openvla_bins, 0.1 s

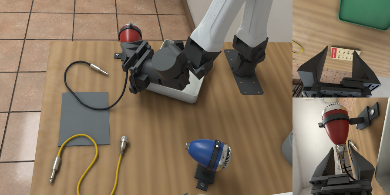R -52 -124 899, -85 -26 46, 18 67 72, 48. L 33 291 486, -8 65 76, 12 76 -64, 75. Camera 663, 9 -67 -74

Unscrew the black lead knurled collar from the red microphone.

128 126 127 129 126 131 60 128 128 128 128 128 128 255
